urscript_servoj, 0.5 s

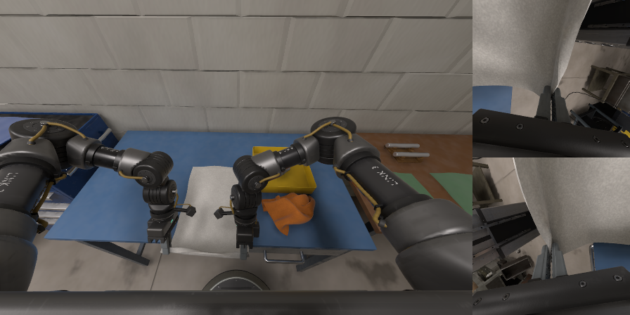R joints 81 4 -109 114 -64 15 -68, 240 -23 926, -55 2 -83, 83 -4 -56, 5. L joints 84 33 -115 127 -70 13 90, 254 229 927, -55 2 -83, -83 3 55, 4. Torso joints 821. Base. Head 0 48. Camera 129 1 1516, 67 0 -74, 0 -100 0
servoj([1.4056, 0.0622, -1.8957, 1.9822, -1.1087, 0.2637, -1.1845]) # right
rq_move(243) # right
servoj([1.4698, 0.5696, -2.0092, 2.2132, -1.2186, 0.2271, 1.5647]) # left
rq_move(245) # left
set_torso([0.821])
set_base([0.000, 0.000, 0.0000])
set_head([-0.0014, 0.8370])

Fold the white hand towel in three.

servoj([1.6159, 0.0764, -1.8906, 2.0043, -1.1776, 0.1382, -1.1842]) # right
rq_move(245) # right
servoj([1.6791, 0.5393, -2.0186, 2.2075, -1.1945, 0.0934, 1.5836]) # left
rq_move(255) # left
set_base([0.000, 0.000, -0.0004])
